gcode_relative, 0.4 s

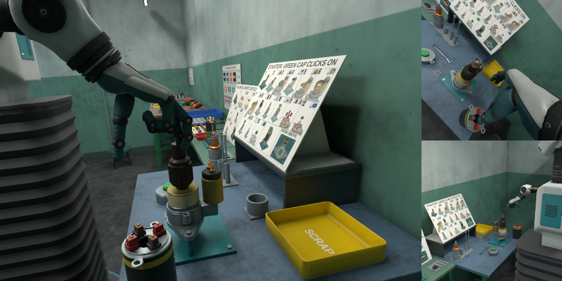R 439 -536 249, -1 0 -100, 96 29 -1, 92, tips 15 -6 124, 24 100 125, 6 101 126, -10 40 66, -21 39 60. Base. Camera 460 -960 361, 17 95 -25, 98 -20 -7

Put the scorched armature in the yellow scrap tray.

G91 G1 X15.1 Y34.0 Z13.1 A-0.1 B-0.2 C-15.9 S92.4
